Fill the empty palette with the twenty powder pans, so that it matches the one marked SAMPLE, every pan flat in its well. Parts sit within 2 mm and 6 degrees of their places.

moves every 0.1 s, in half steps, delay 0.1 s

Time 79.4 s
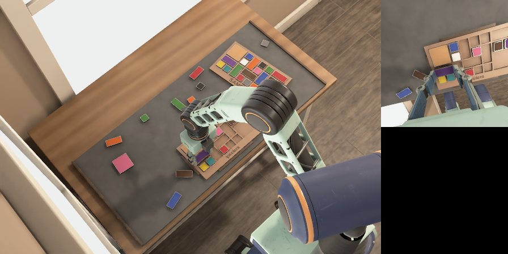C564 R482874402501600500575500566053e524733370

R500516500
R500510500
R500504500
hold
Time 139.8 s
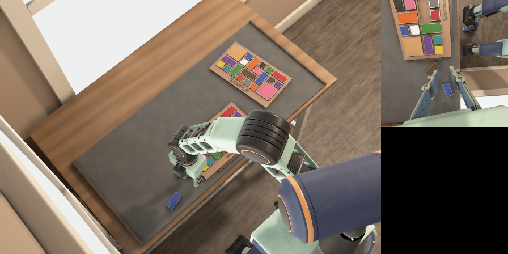C564 R473872380501600500580500440033e519731352

R441506438500490500500
R453508448498492502500
R469508469498494502500
R485506487
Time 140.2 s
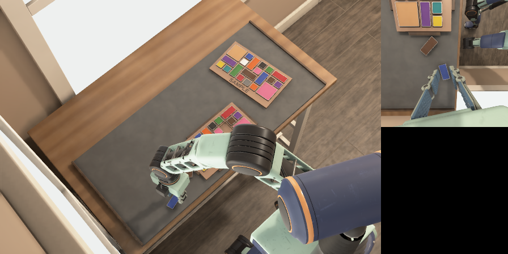C564 R461873367500600500584500445033e513735346

R497504496
R500502500
hold
hold
R500512500
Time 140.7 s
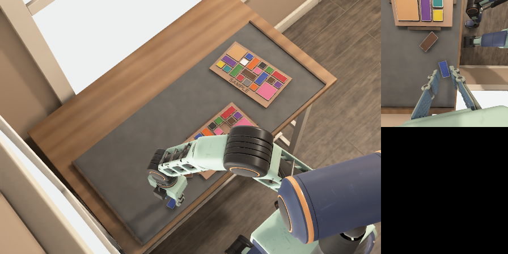C564 R460874367500600500584500446033e512735346

R500522500
R500522500
R500514500
R500508500
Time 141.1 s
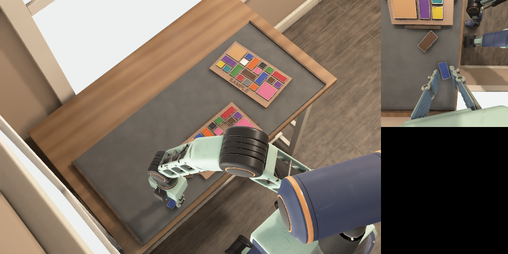C564 R460877367500600500584500446033e509737346

hold
hold
hold
R500500500500498500487
hold
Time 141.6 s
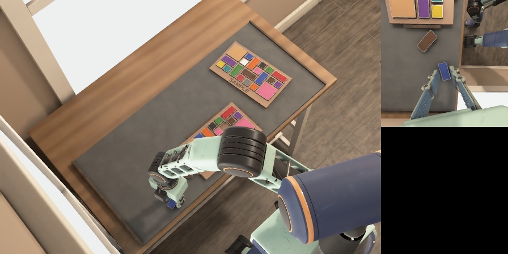C564 R460878367500600500584500446033e509737346

R500500500500500500500
hold
hold
hold
R500500500500500500494
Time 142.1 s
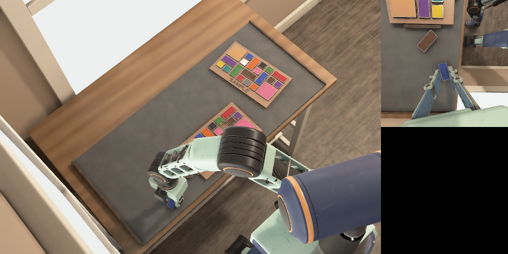C564 R460878367500600500584500446024e509737346

hold
hold
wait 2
R500490502
R503478504500498500500
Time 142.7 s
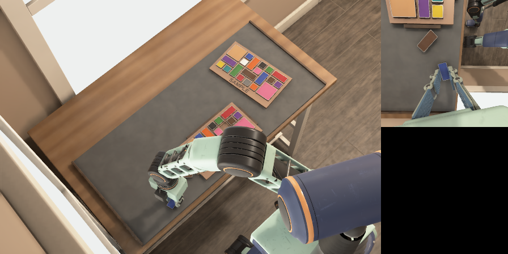C564 R460878367500600500584500446023e509737346

R511468512500492500500
R519466525500484500500
R531474541500474500500
R539486553500468498500
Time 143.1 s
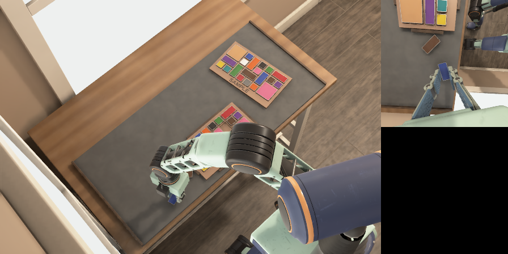C564 R462872369500600500588500452023e514734348

R542496559500466498500
R543498561500464500500
R545500560502464500500
R545500560502466500500
